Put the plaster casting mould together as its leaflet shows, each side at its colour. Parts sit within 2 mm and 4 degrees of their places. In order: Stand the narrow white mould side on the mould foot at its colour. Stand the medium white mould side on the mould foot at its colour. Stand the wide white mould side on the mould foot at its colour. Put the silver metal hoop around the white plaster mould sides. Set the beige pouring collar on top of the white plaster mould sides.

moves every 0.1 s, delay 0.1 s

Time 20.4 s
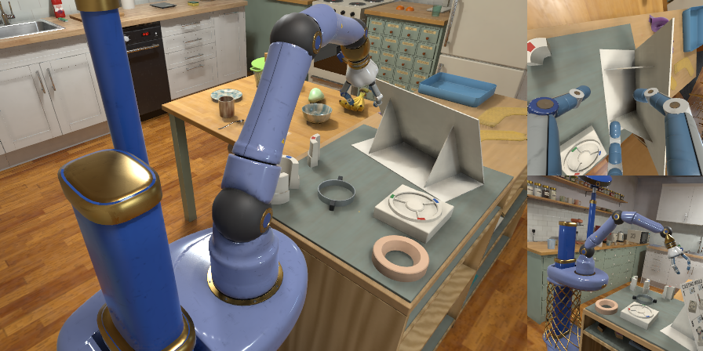C533 R576615531534585540593464497064t500453647i532518647m468518647e516547435

R455529516477469491500t500512500
R454532517478470493500t500504499i492495498m508495498
R454534517481473495500t500501500i499500500m501500500
R459534514487480497500t500502500
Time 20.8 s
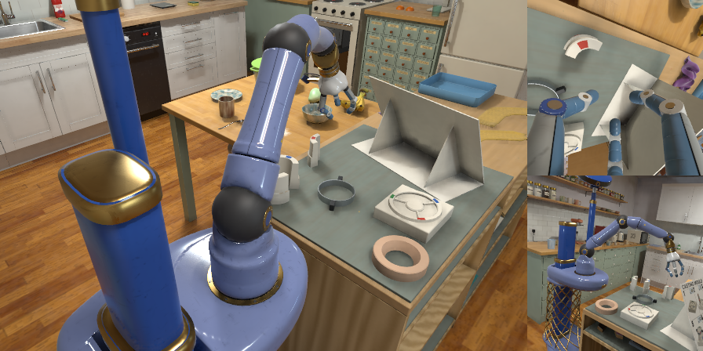C533 R555630538530592524575462554048t500464647i526515646m474515646e512555448

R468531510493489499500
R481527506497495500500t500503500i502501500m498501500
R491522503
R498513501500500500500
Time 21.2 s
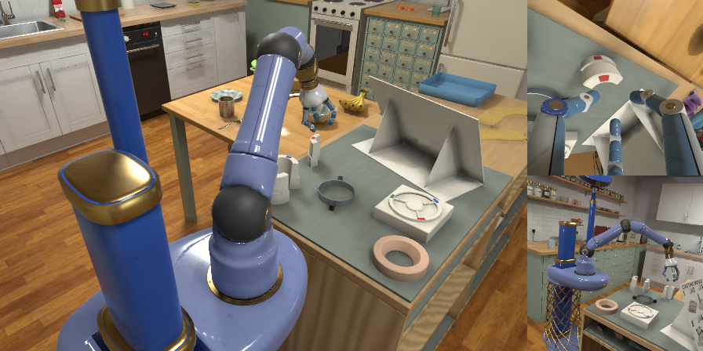C533 R545642541529593520568465564050t500467647i528517647m472517647e509560453

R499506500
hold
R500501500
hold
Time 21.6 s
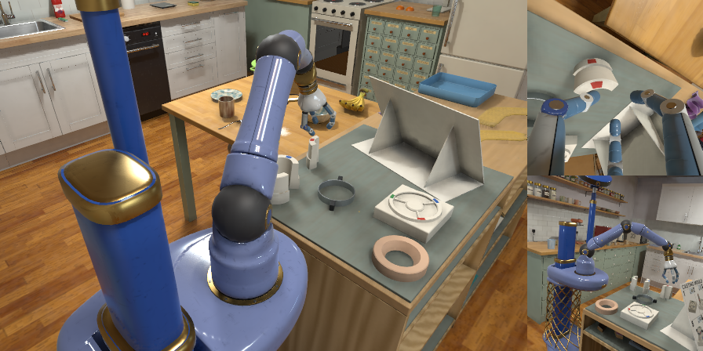C533 R545643542529593520568465564051t500467647i529517647m471517647e509560453

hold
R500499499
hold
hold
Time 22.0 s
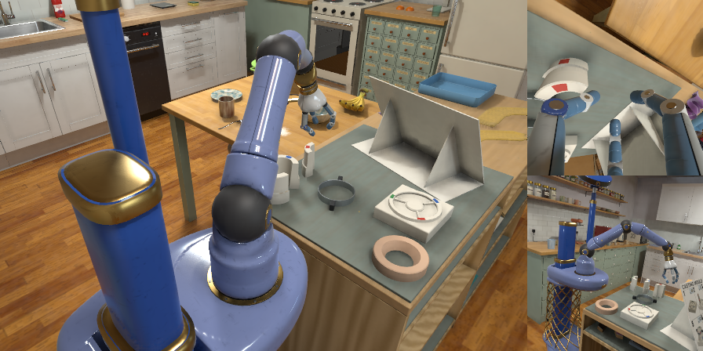C533 R545643541529593521568465564051t500467647i529517647m471517647e509560453

hold
R497495492503501505500t500499500i501500500m499500500
R494491482505503511500
R494488472505505521500
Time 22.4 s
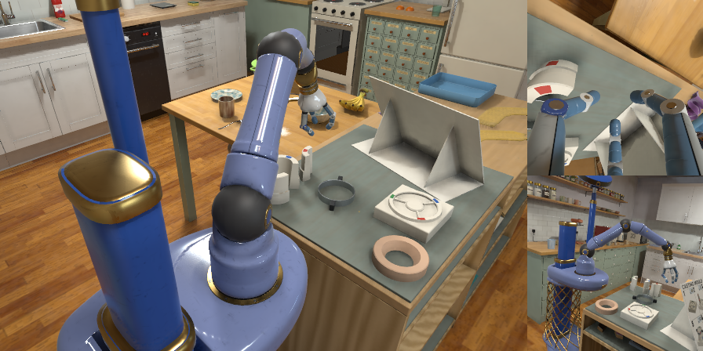C533 R544642538523594524572467561052t500466647i529517647m471517647e510556449

R493490469504507530500
R494493469501508533500
R494498473498506530500
R495507481496504522500
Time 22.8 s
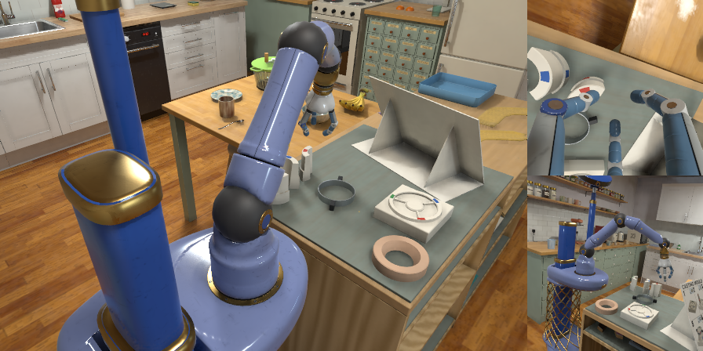C533 R540639527490596526584494553052t500466647i530517647m470517647e520551439

R497514489497502512500
R499513494
R499507498499500502500
R500503499
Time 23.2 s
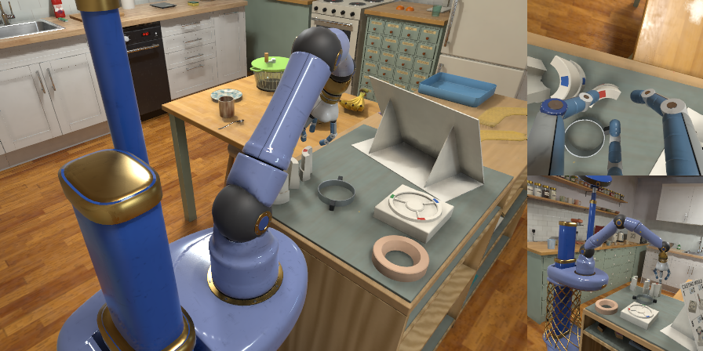C533 R538643523476594523586509551052t500466647i530517647m470517647e527554438

R500502500
hold
hold
hold
R491504499500498500500
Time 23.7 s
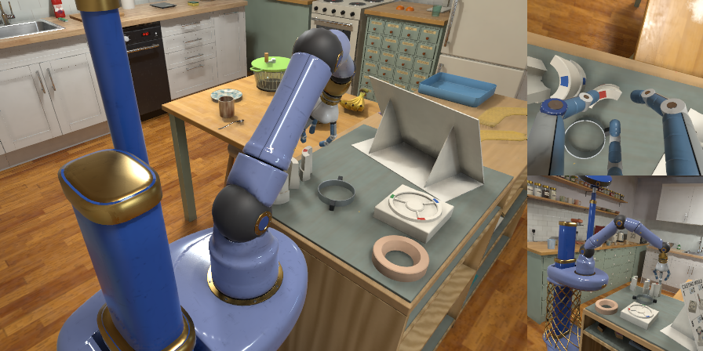C533 R538644523476594523586510551052t500466647i530517647m470517647e527554438

R483511498500497500500
R485521498e503504502
R494528499500499500500t500503500i497499500m503499500e507509505
R500528500t500506500i495498500m505498500
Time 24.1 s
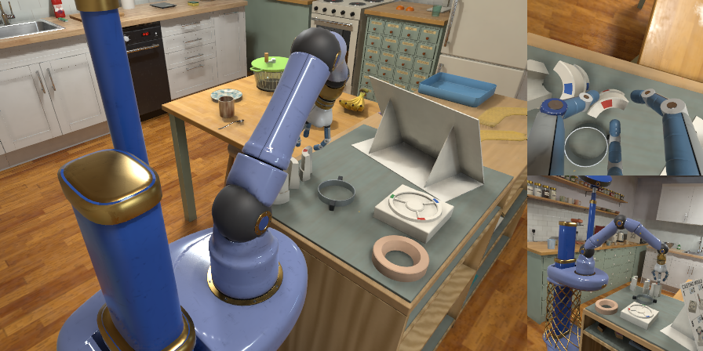C533 R533650522475594522584510553052t500466647i530517647m470517647e528556439

R500523500
R499513500t500506500i496497500m505497500
Rt500506500i496497500m504497500
Rt500506500i496497500m504497500
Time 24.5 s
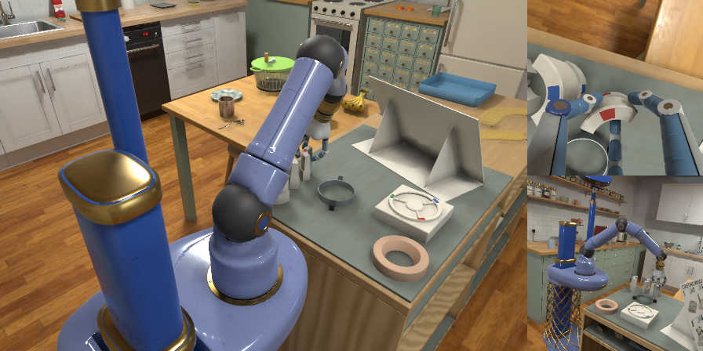C533 R533658522475594522584510554042t500472647i525515647m475515647e529558441

Rt500506500i495498500m505497500
Rt500506500i495498500m505497500
Rt500501500i495498500m505497500
Ri495497500m502499500
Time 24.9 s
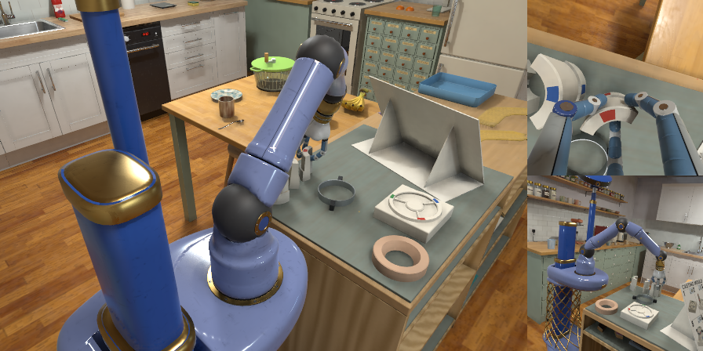C533 R533658522475594522584510554029t500479647i520512647m480511647e529558441

Rt500505498i496497498m504498498
Rt500510496i491495495m509495495
Rt500514494i487493492m514492492
Ri487494493m515491492
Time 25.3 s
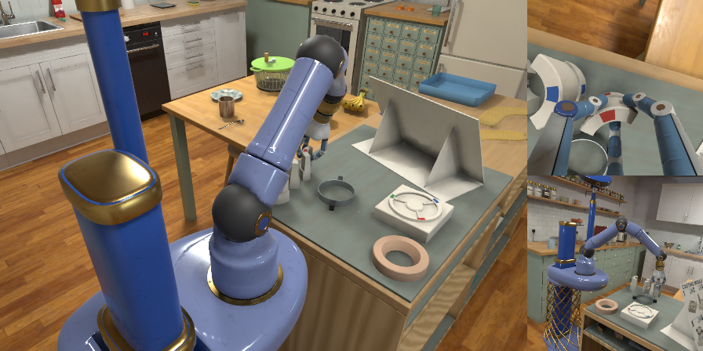C533 R533658522475594522584510554025t500481646i517509646m481511647e529558441

Rt500506497i493498497m511492495
R500500500i494500498m509492496
hold
R500499500t500506498m510491495
R500493500
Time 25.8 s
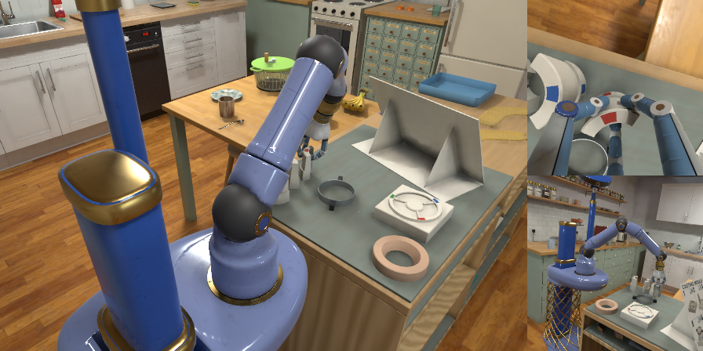C533 R533658522475594522584509554023t500482646i516508645m481512646e529558441

R501486499i493501498
R505476494500499500500m512491494
R512470488500497500500
R524471476500490499500t500507497i494499498m513490493
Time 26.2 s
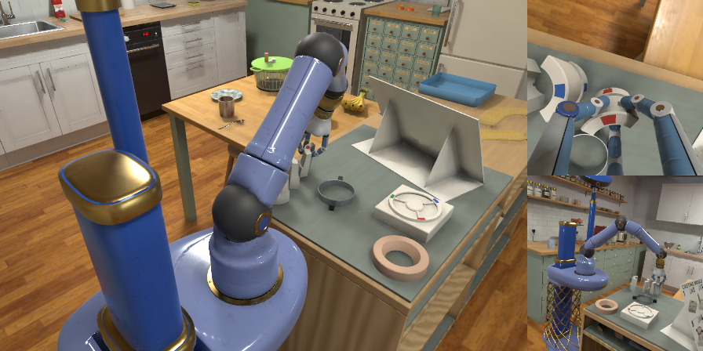C533 R535651521475594522583509554022t500482646i515509645m481511647e528554437

R535477465499482498500t500508497i493498498m515490492
R542484457498472497500t500509496i492497497m516489491
R543488455498465496500
R544490454499462496500
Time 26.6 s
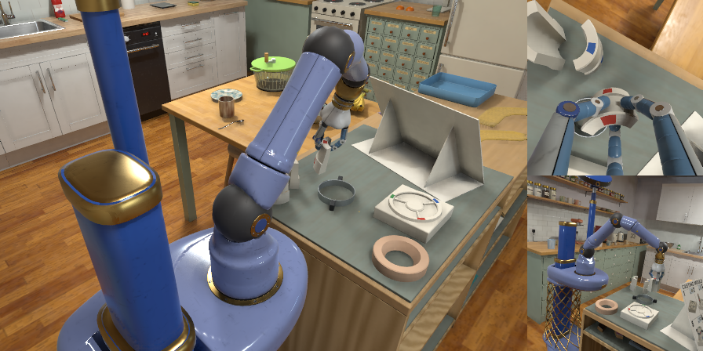C533 R547643508474595515568507573022t500483646i514509645m481511647e532552430

R543490455499462496500t499508496
R543490454500461496500
R542490454500460495500
R543490453501460495500i493499497
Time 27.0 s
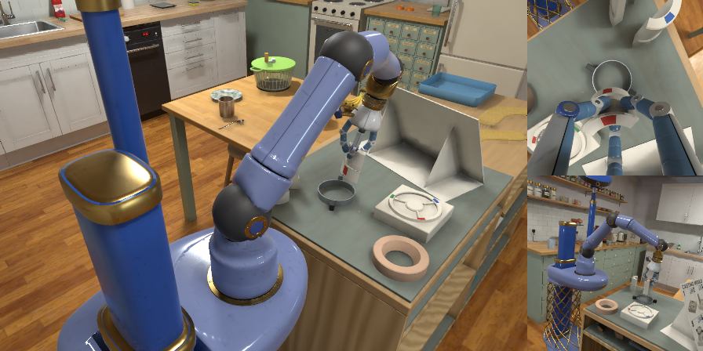C533 R565639489475597502521504598021t500483646i514509645m481511647e539552423

R543492454502461496500
R543494455502462497500
R542496455502463497500
R540498458502469497500
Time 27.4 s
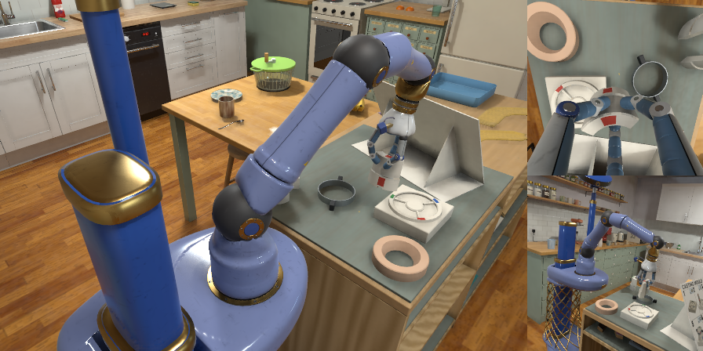C533 R585635467483598493459500591021t500483645i514509645m480511647e545552412

R535500463502478498500e512504479
R529505469501486499500t499507497i494500498
R523510476500493499500
R513514487500497499500
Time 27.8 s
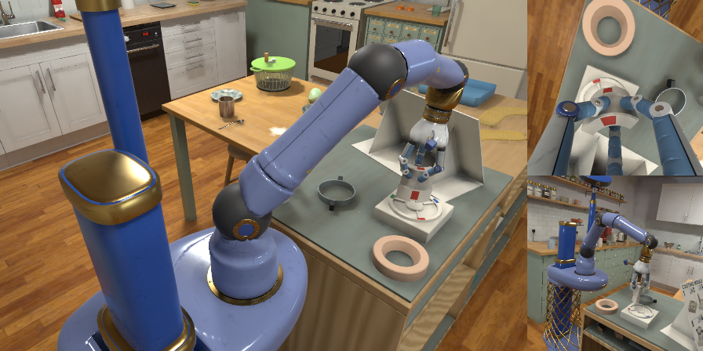C533 R599637453487599491434498575021t500483645i514509645m480511647e549554405

R505515495
R501511498
R500505500
hold
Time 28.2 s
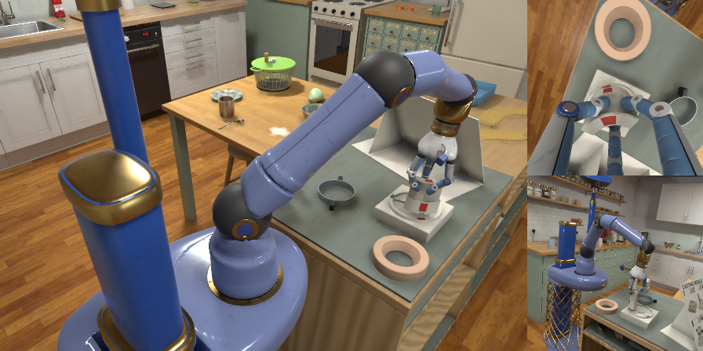C533 R601642450488599491433498574021t500483645i514509645m480511647e551556404

R499500500
hold
Rt499507497i495501498m516488490
hold
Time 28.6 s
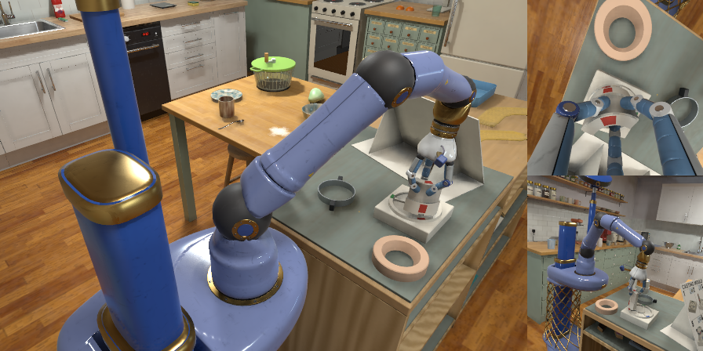C533 R601643450488599491433499574021t500483645i514509645m480511647e551556404

hold
R500500501501498498500
R500500502501497497500
R500501503501496497500
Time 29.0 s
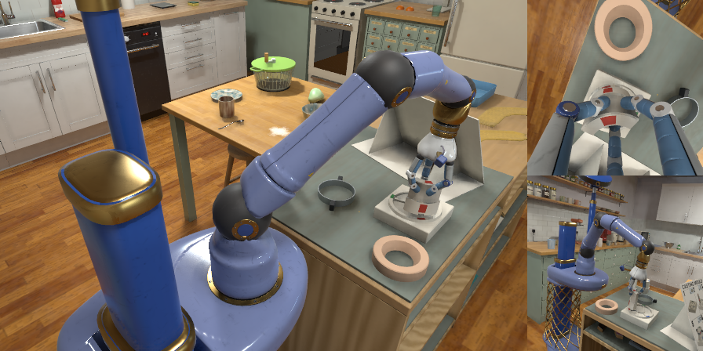C533 R601643451490599492432499573021t500483645i514509645m481510646e550555404

R500503503502497497500
R500504502
R500505500500499499500
R500505500
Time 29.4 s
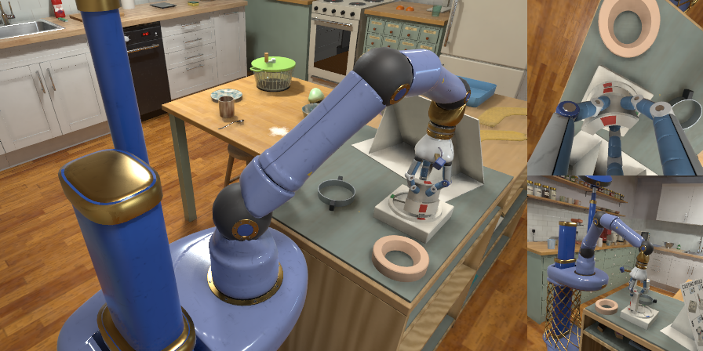C533 R601644452493600493429500571021t500483645i514509645m481510646e550555404

R500505500500500500500
R500503500
R500502500
R500501500
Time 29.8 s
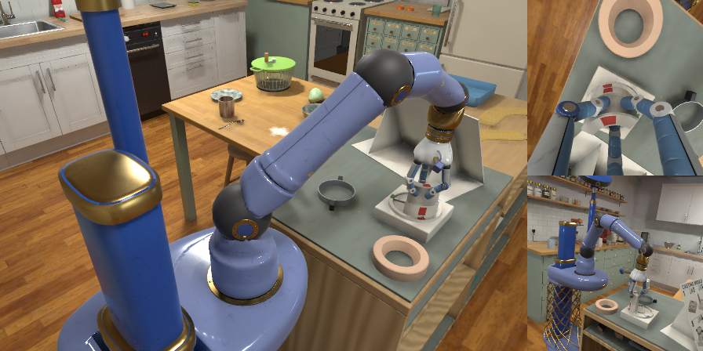C533 R602646452493600493429500571021t500483645i514509645m481510646e550555404

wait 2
Rt499504499i498500500m509494496
Rt500499500i499500500m500500501
R500499500i501501500m499500500
Rt500498500i501501500m499500500
R500500500t500498500i502502500m499501499
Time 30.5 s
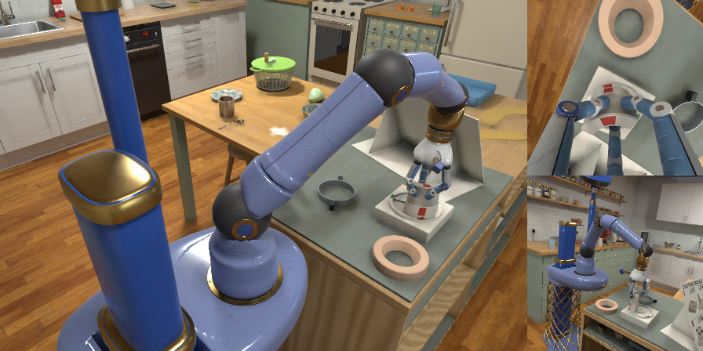C533 R602646452494600493429500571024t500482646i515509645m479512647e550555404

Rt500497500i503502500m498501499
Rt500490500i509505501m493504499
Rt500487501i512506502m491506500
Rm493505500
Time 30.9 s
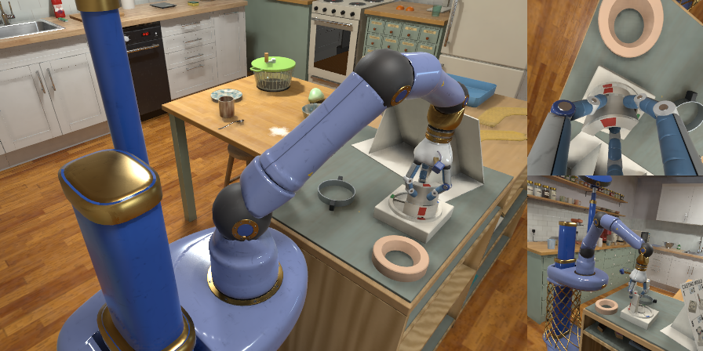C533 R602646452494600493429500571040t500473646i522514646m473515646e550555404

Rt500493500i507503501
Rt500497500
Ri502501500m501500500
hold
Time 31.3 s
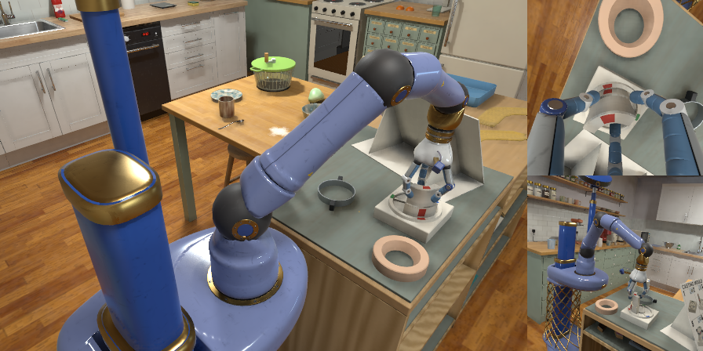C533 R602646452494600493429500571052t500466646i528517647m470518646e550555404

hold
R499489500
R496478500
R483472503t500501500m501499500
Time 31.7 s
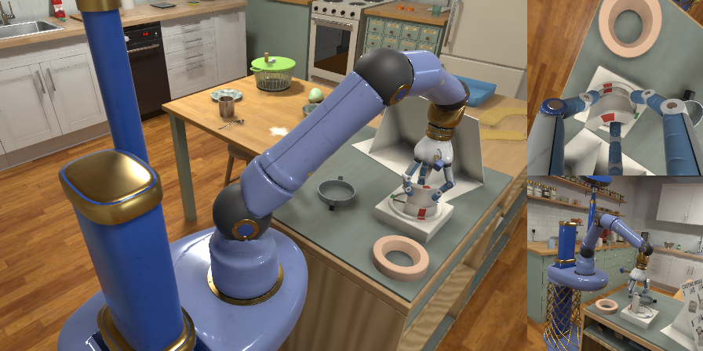C533 R601642452494600493429500571052t500466647i529517647m471517646e548553404

R468475507501500500500
R456484519503498499500
R450495530507494498500
R448500537513488497500
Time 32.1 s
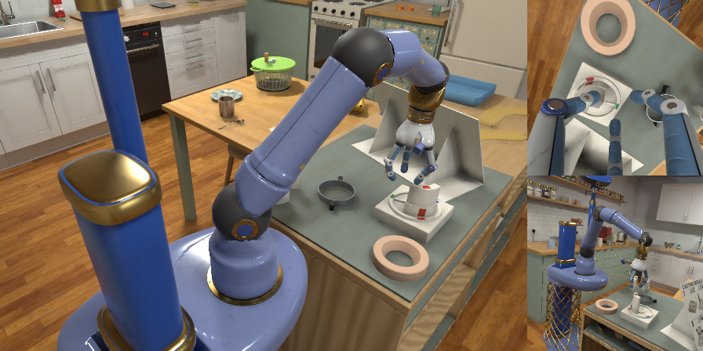C533 R584635459496600498427499568050t500467646i529517647m472516646e537544403

R448501538517483496500
R449501539518481496500i500499500
R449502540516479497500
R449503540513479499500
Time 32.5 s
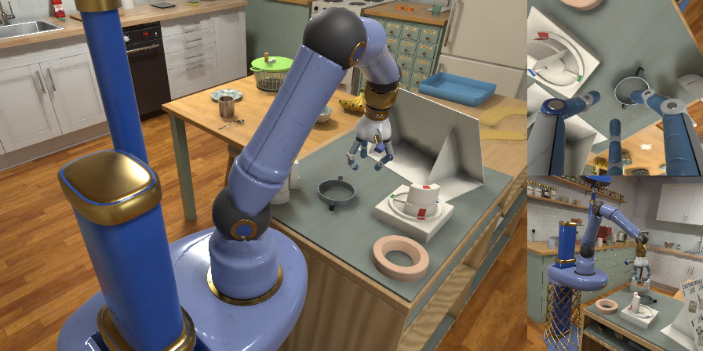C533 R566636474500598518413491549050t500467646i529517647m472516646e528539401

R450504539509479502500e505503504
R449504540506478504500e515509511
R449505541503478506500
R449506540501483506500
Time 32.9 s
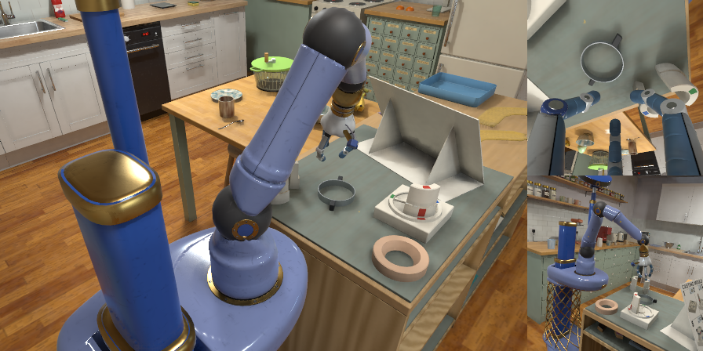C533 R541638493488596527403484515050t500467646i529516647m472516646e531541406

R450507538500488505500
R456508533500494503500
R464510527
R476514518501500501500
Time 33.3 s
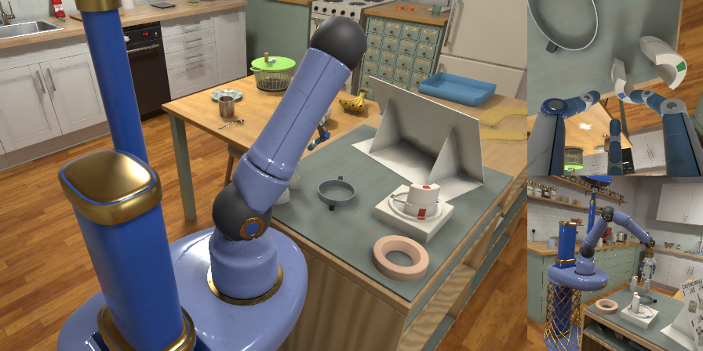C533 R523641507481595524402479504050t500467646i529516647m472516646e532546418

R487516509
R496512503
R499506501
R500503500
